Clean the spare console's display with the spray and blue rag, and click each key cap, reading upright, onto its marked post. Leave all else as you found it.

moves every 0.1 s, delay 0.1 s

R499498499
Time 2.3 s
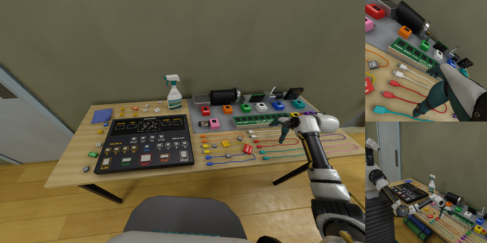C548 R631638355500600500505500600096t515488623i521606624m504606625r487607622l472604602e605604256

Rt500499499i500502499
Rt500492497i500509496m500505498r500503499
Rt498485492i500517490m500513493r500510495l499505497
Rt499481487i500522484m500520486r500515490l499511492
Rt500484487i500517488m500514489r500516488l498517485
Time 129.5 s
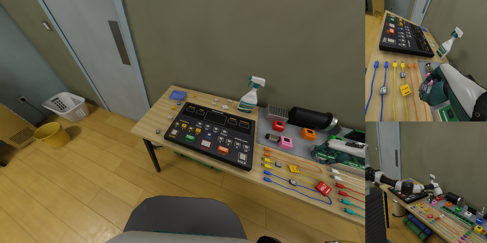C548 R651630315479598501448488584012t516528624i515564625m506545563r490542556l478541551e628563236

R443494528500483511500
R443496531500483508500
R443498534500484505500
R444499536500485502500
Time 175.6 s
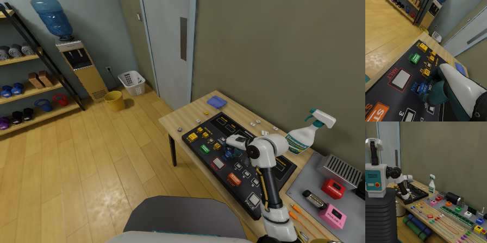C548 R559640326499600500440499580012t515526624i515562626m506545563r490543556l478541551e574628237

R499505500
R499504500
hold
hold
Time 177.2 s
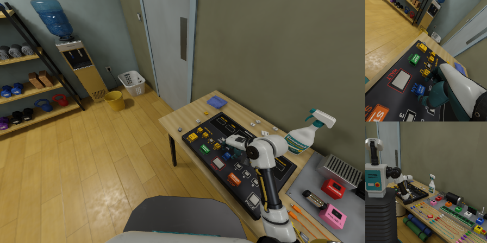C548 R558639326499600502441498581025t515518624i515574625m506542567r490541559l479539554e574628238

R490498517505500503500r500500502l500500502
R492505512m500501502r500500502
R496511505r500500502l501500502
R499516500m500500501r500500502l501500502
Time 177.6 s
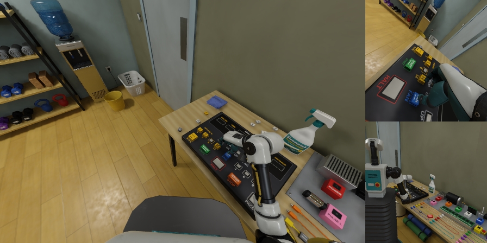C548 R556639332495600507441492580023t515520624i515573625m506543573r490541563l478539557e570630241

R500517499r500500502
R500517499r500500502l500500501
R499517500l500500501
hold
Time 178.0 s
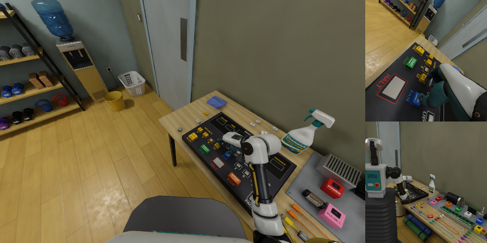C548 R556641333496600507441492580021t515523623i515573625m506543574r490541565l479539559e569630242

Rt501496502
Rt500496502
R499514500t500499501i500497500
R498510500t500505500i501492499m500500498r500500499l500501498
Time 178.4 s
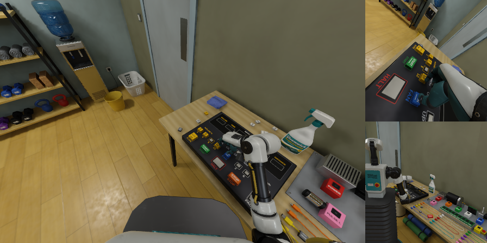C548 R556641333497600506441493580022t516522623i515573625m506543574r490541566l479539560e568630243

R498503500t500511498i501487497m500500497r500500497l501500497
R498492500t499498501i499503500m500500501r500499501l500500501
R503487505501503502500i499507501l500500502
R513487513501509501500r500500502
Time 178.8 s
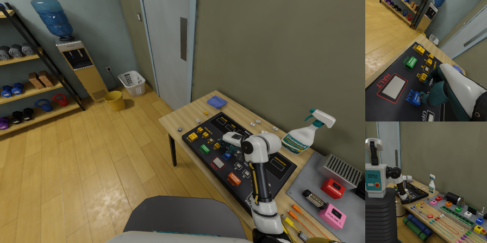C548 R556640332496600506441493581016t515525623i515568625m506543573r490540565l479539559e570630242

R524493522500517500500
R534497531499523500500
R540498536499527500500
R542498538499528500500
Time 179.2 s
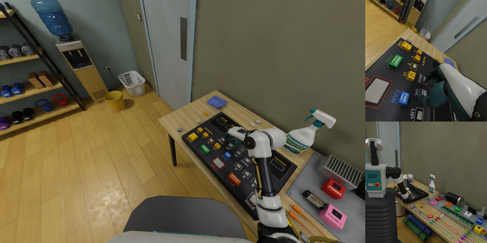C548 R567638342496600506462493592022t515521624i515572625m506543574r490540566l478539560e574627249

R542498538499528499500
R542498538498528499500
R542498538498529499500
R542498537499529499500
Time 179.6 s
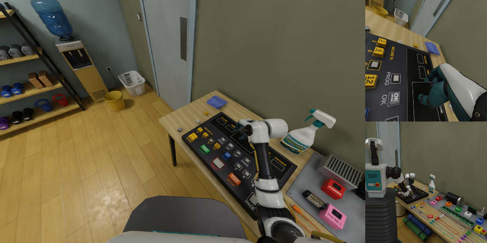C548 R582638355498600504495495600022t515520624i515572625m506543574r490540566l478539560e574625258

R541498537499528499500
R542498537499528499500
R541498537498528499500
R540498536498527499500
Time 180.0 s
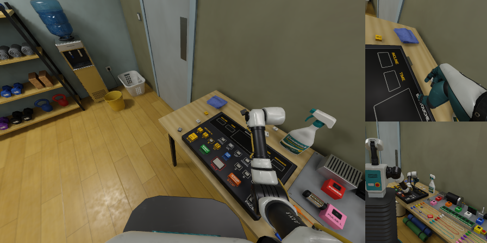C548 R599638369499600503533498594022t515520624i515572625m506543574r490540566l478539560e572618273

R536500533499525499500
R531506528499522499500
R527511524499519499500
R518517516500513499500
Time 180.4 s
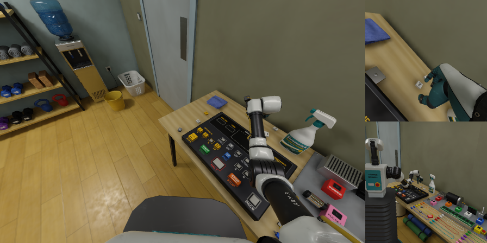C548 R614639382499600500563500577022t515520624i515572625m506543574r490540566l478539560e571606290

R508522507500507499500
R501522501
R499513500
R499505499
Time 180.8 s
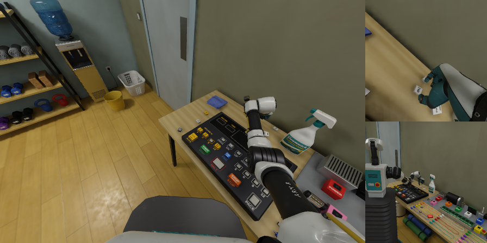C548 R620648387500600499572501569022t515520624i515572625m506543574r490540566l478539560e570599296

hold
hold
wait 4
R499497498
hold
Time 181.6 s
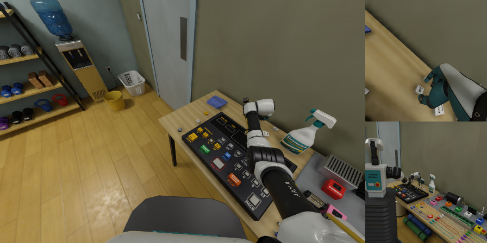C548 R620650387500600499572500569022t515520624i515572625m506543574r490540566l478539560e570599296

hold
hold
R500507498501501500500t500506500i500496500
R501516498
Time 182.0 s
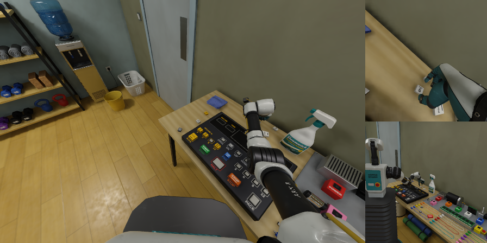C548 R620649387500600500572500569022t515521624i515572625m506543574r490540566l478539560e570599296

R500519498i500496500
R499513499t500504500i500496500
Rt500504500i500496500
Rt500504500i500496500
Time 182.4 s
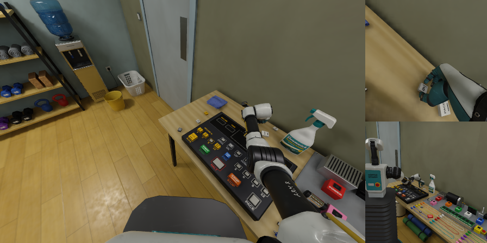C548 R620657387500600500573500569013t515527624i515567625m506543574r490540566l478539560e569599296

R499498499t500504500i500496500
Rt500504500i500495500
Rt500502499i500498499
R499498498t501506498i501494498m500500498r500500498l501500498
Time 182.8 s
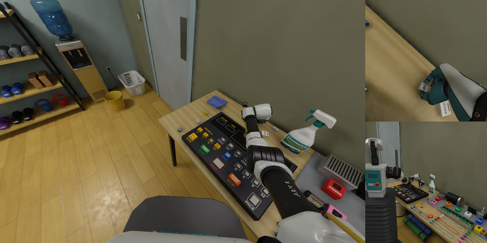C548 R620657387500600500573500569009t515530625i515564626m506543574r490540566l478539560e569599297

R499495498t501510497i501490497m500500497r500500497
R499489498t501511497m500500497r500500497l501500497
R499477499i502490497m500500497r500500497
R499467498500499500500t501511497m500500497r500500497l501500497
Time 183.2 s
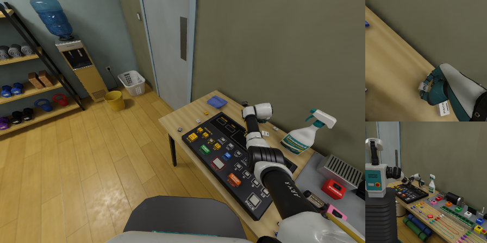C548 R620653387500600500573500569007t515531624i515563625m507543571r490540563l479539557e570600296

R497460492500493500500m500500497r500500497
R494459484500487500500i501490497m500500497r500500497l500500498
R490468475500479500500m500500497r500500497l500500498
R487481467500471500500
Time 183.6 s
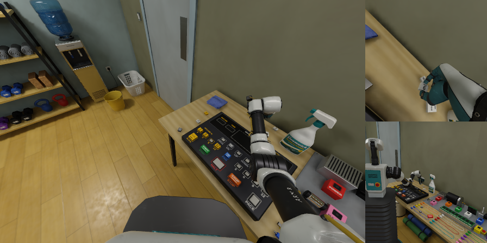C548 R619640383500600501564499576007t515531624i516563625m507544568r490540560l479539554e572603291

R484493460499465500500m500500497r500501498l500501498
R483498457500461500500
R482499457500460501500
R482499457500460501500m500501498r499501499l500501499
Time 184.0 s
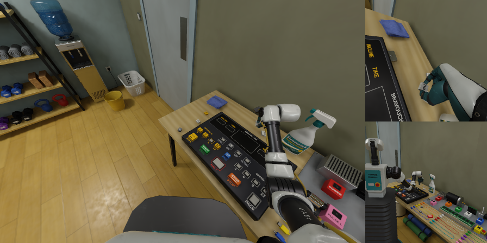C548 R612638366501600501515499599007t515531624i516563625m507544564r491541557l479540552e587613269

R482498457499460501500
R482498456499460500500
R482498456500460501500r500502499l500501499
R483499457500460501500
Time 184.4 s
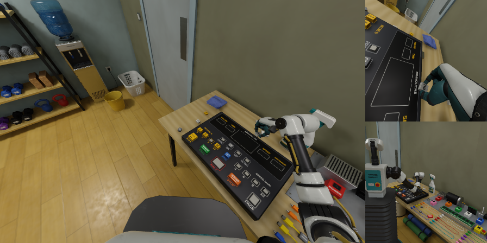C548 R606637351502600500468500595008t515531624i515563625m507545563r490542557l478541551e599610255

R483499457500461501500
R483498457500461501500
R483498457499460501500
R483499458499460501500
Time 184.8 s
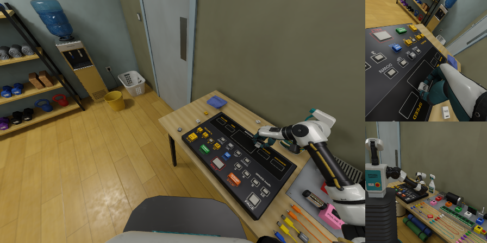C548 R598638332501600501419501559008t515531624i515563625m507545563r490543556l478542551e615596241

R483499458499461501500
R483499458500461501500
R484498458500461501500
R484499458499461500500
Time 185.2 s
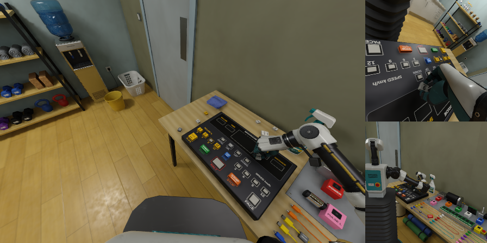C548 R592638318500600501401500516008t515531624i515563625m507545563r490543556l478542551e618591238

R483499458499461500500
R483499458499460500500
R484499461499464500500
R488499469499471500500
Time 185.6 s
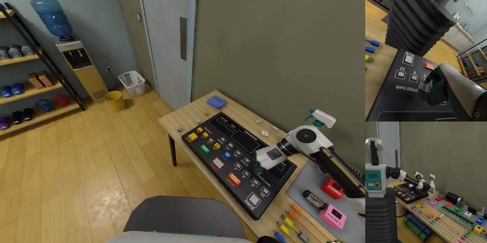C548 R586638301500600501407501463008t515531624i515563625m507545563r490543556l478542551e619590236

R491500479499480500500
R495500489500489500500
R497501495500495500500
hold
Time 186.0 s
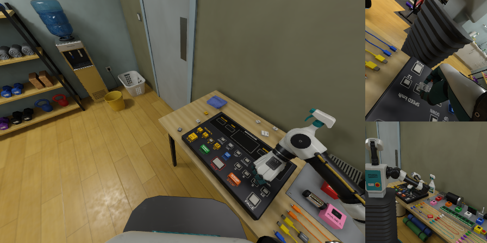C548 R583638293500600501419501441008t515531624i515563625m507545563r490543556l478542551e618592235

hold
R499498500499500500500
hold
hold
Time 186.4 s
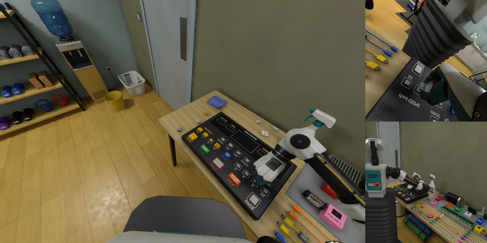C548 R583638293500600500420500440008t515531624i515563625m507545563r490543556l478542551e617593234

hold
hold
R499499501
R499500502
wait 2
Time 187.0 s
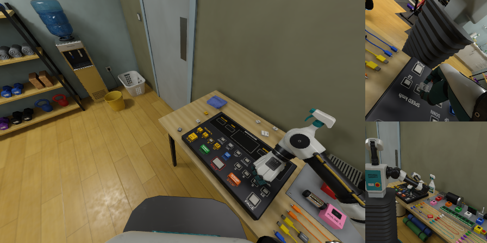C548 R583638293500600500420500440008t515531624i515563625m507545563r490543556l478542551e617594235

hold
R498506501499500501500
R498513501
R498514501499500501500
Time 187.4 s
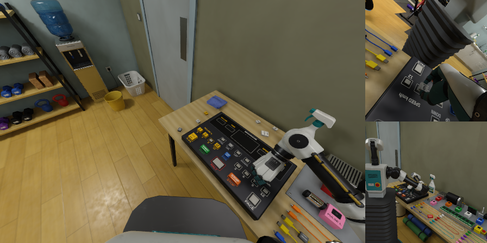C548 R583641294499600499420499440008t515531624i515563625m507545563r490543556l478542551e614598235

R500509500
R500505500
R499503500
hold
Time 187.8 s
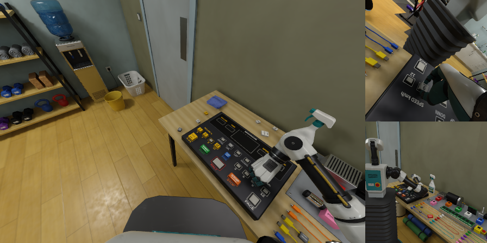C548 R583644293499600499420498440008t515531624i515563625m507545563r490543556l478542551e612601235

R499500501
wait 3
Rt501505499i501495499
R499499500t500499500i500499500
Rt500498500i500502500
R499497500t500496500i500504500
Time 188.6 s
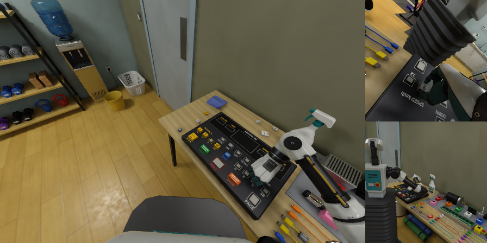C548 R583644294499600499420498440009t515530624i516564625m507545563r490543556l478542550e612601235

R499491501t500489500i500511500m500499503r500499502l500499501
R498485500t500485500i500514500m500499506r500497504l501498505
R494485497499500501500m500500506r500499505l500499504
R489488494499500502500t500494500m500500506r500499503l500500504
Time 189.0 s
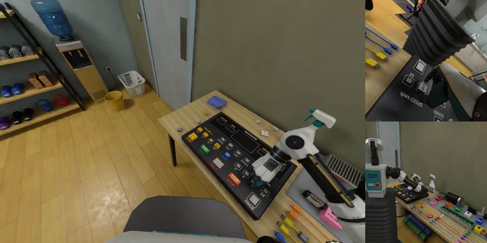C548 R583641293499600498420498440028t515517624i515577625m507544567r490541559l478540554e615597235

R487493492498500503500m499500505r500500502l500499504
R486495492498500503500m499500504r500500502
R486497492498500503500r500500502l501499503
R487499493498500503500r500500502
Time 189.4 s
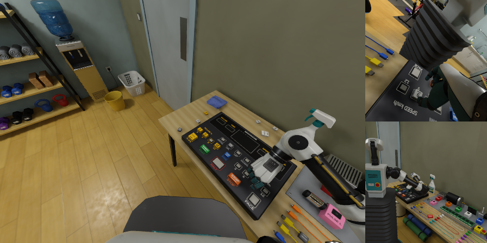C548 R578638291496600496420494440033t515514624i515579625m506544573r490541562l478539558e616595234

R492505496m500500501r500500502
R496511498r500500502
R498514500r500500502
R499513500
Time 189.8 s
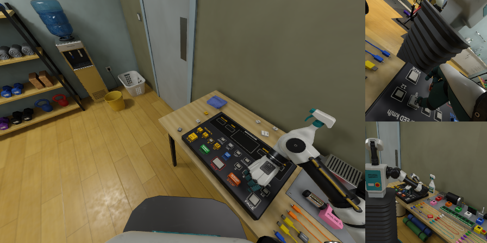C548 R575640289493600495420491440033t515514624i515579625m506544574r490541564l479539559e614598233

R499513500r500499501
hold
hold
R500508500
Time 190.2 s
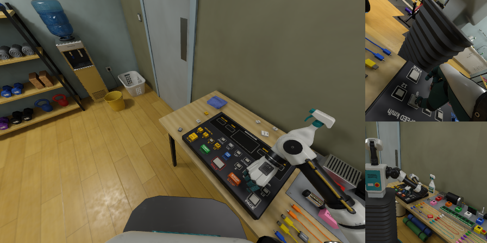C548 R576641289496600497420495440033t516514623i515579625m506544574r490540566l479539559e614599233

R500504500t498500502
R499496500
R500489501498502503500
R506487510498509502500
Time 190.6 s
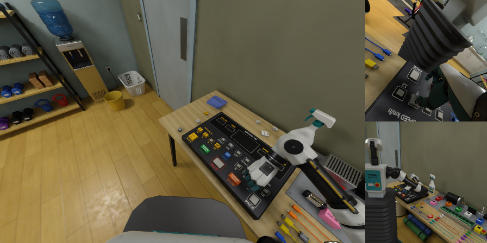C548 R576640289494600496420493440032t515514625i515579625m506544574r490540566l479539559e615596233

R512490520499518501500
R520496531499528500500t501500499
R526498538499535499500
R529498542499538499500
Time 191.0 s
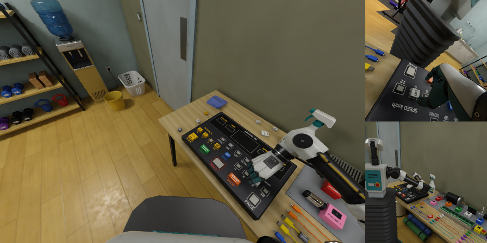C548 R580638295493600496409492459033t514514625i515579625m506544574r490540566l479539559e619589234

R530498543499539499500
R529499542499539498500
R529499542500539498500
R528499542500539498500
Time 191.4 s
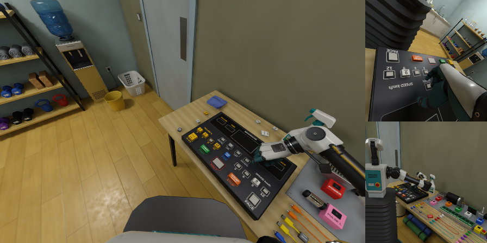C548 R593638314493600497402493518033t515514624i516579625m506544574r490540566l479539559e622584236

R528499542500539498500
R528499542499539498500
R528498542499539498500
R528498542499539498500
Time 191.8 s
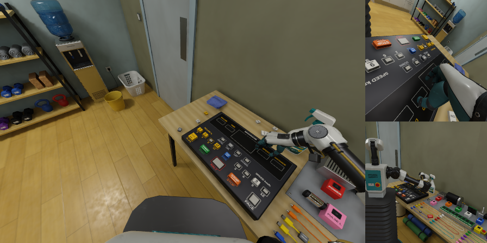C548 R604638329494600500420495560033t515514624i516579625m506544574r490540566l479539559e620587238

R528499542500539498500
R527499543500539497500
R528499543499540497500
R528498543499540497500
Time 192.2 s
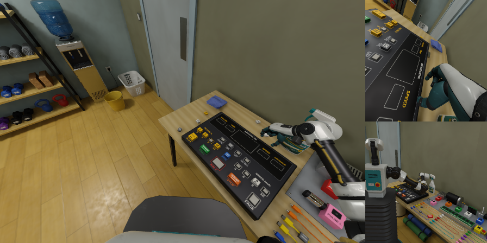C548 R616638345496600501462498592033t515514624i516579625m506544574r490540566l479539559e612599246

R528500543499539498500
R526506541499538498500
R523513537499535497500
R513521523499522497500
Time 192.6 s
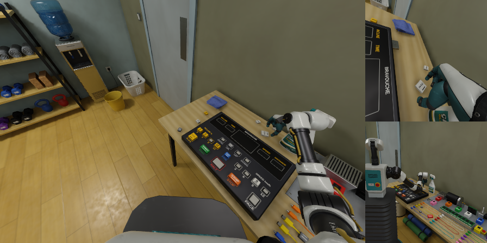C548 R629640364497600500521500598033t515514624i516579625m506544574r490540566l479539559e594607270

R504525510500510498500
R500520501
R499511499
R499503499500500499500
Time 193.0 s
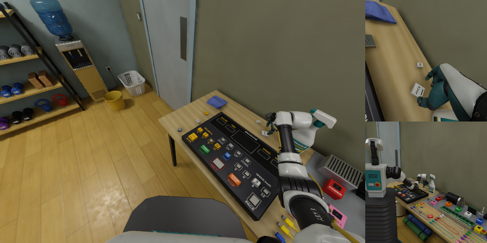C548 R632648368499600500534500594033t515514624i516579625m506544574r490540566l479539559e590608273

hold
hold
hold
hold
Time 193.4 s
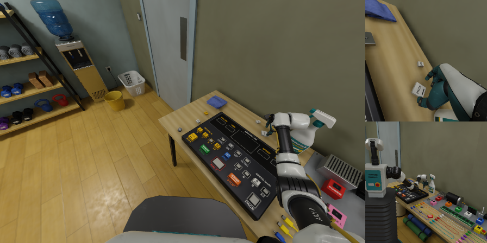C548 R632649368500600500534500594033t515514624i516579625m506544574r490540566l479539559e589609274

hold
hold
R499498498
R499497497
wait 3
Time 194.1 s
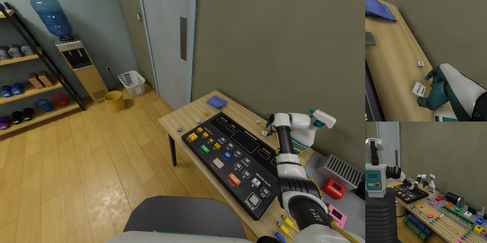C548 R632649368500600500535500594033t515514624i516579625m506544574r490540566l479539559e590609273

R499508500t500505500i500495500
R500517500500501499500
R499519500t500505500
R499513500t500504500i500496500
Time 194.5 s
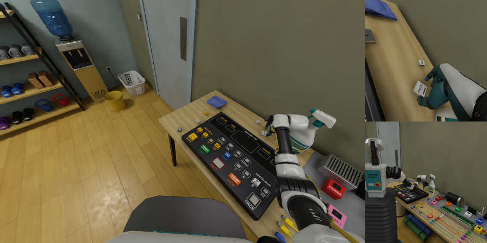C548 R632653368500600500535500594028t515517624i516576625m506544574r490540566l479539559e589609274

R499506499t500504500i500496500
Ri500496500
Rt500504500i500496500
Ri499496500
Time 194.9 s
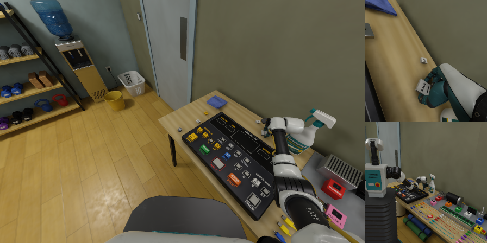C548 R632657368500600500535500594021t515522624i516572625m506544574r490540566l479539559e587610274

Rt499500500i499500500
Rt500504499i500496499m500500499r500500499
R499495499t500509498i501491498m500500497r500500497l500500498
R499490499t501511498i501489498
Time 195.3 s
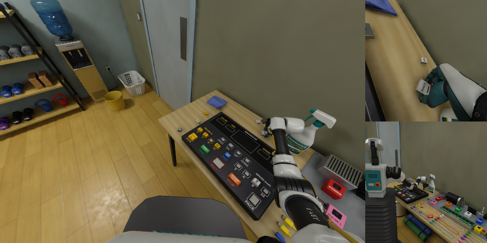C548 R632657368500600500535500594019t515523624i515571625m506544574r490540566l479539559e588610274

R499478499m500500497r500500497l501500497
R497467498500501500500t501511498i501489498m500500497r500500497
R491456494500506500500m500500497r500500497l501501498
R482453488500512500500m500500497r500500497l500500498
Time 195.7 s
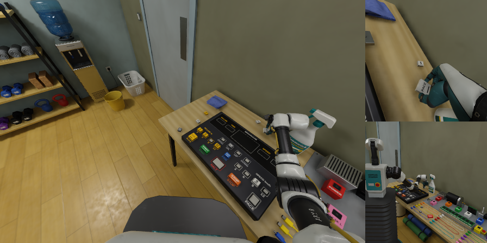C548 R631646367500600500538500592018t515524624i515570625m506544569r490540561l479540556e589609272

R471462480500521500500m500500497r500500497l500500498
R462476474500527500500
R457486471500531501500m500500497r500501498l500501498
R457490471500531501500
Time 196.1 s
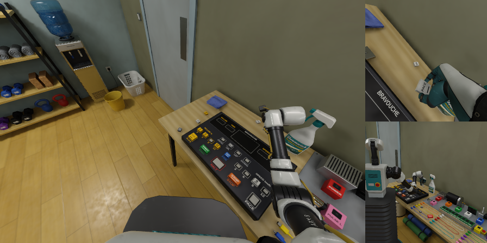C548 R620635360501600501562499578018t515524624i515570625m506544566r491540559l479540554e586614269

R463492475499527500500
R471494481499521500500m500501498r499501499l500501499
R483496489499512500500
hold
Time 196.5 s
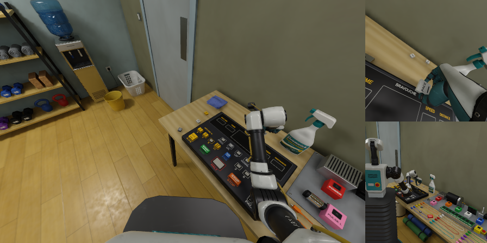C548 R608632351500600501585499553019t515524624i515570625m506544563r490541557l478541552e572621268

Rr500501499l500501499
hold
hold
hold
